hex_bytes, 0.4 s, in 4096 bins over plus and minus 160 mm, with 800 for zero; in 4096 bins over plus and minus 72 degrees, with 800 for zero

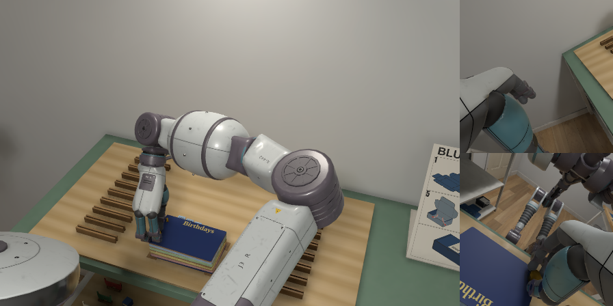R -178 900 864, 2 100 1, -28 1 -96, 13, tips 21 41 153, 34 76 154, 8 74 153. L -709 742 991, 0 100 0, -21 0 -98, 119, tips 21 13 152, 30 -130 154, 6 -130 154. Base. Camera 985, 0 61 80, 100 -1 0

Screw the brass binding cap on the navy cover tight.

8108038087FD800D1EFFF800800800800800800800800800800800800800800800000800800800800800800800800800800800800
